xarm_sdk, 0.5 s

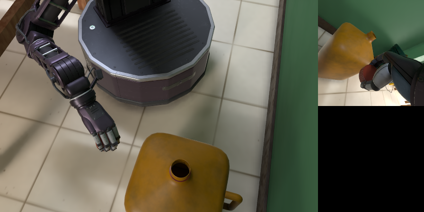R 412 -338 357, 26 -14 -96, 94 28 21, 45, tips 14 9 105, 18 67 105, 3 68 105, -11 62 102, -23 62 92. Camera 763 -378 1108, -43 24 -87, 50 87 0
arm.set_servo_cartesian([412.2, -338.0, 357.3, 167.6, 11.6, 104.4])
arm.set_gripper_position(478)
arm.move_thumb(13.6, 9.5, 104.6)
arm.move_index(17.7, 66.6, 105.3)
arm.move_middle(2.9, 68.1, 105.2)
arm.move_ring(-11.0, 62.2, 101.8)
arm.move_little(-23.1, 62.5, 91.8)

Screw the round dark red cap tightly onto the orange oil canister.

arm.set_servo_cartesian([467.1, -298.9, 420.2, 170.6, 13.1, 126.9])
arm.set_gripper_position(319)
arm.move_thumb(11.6, 44.5, 94.6)
arm.move_index(17.0, 47.6, 101.2)
arm.move_middle(3.2, 56.3, 103.0)
arm.move_ring(-9.7, 56.9, 100.4)
arm.move_little(-23.1, 62.1, 91.8)
